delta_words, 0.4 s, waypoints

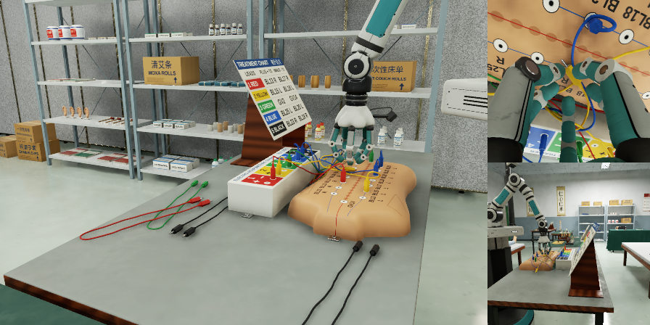R 302 292 1076, 0 100 0, -86 0 -51, 38, tips 0 -20 147, 19 -6 147, 18 25 147, -18 24 146, -20 -6 147. Base. Camera 395, 0 27 96, 100 1 0

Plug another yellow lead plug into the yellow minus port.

R right 2 down 24 tipaway 0 open 1t500501500i501499500m500500500r501499500l499499499 B499500500
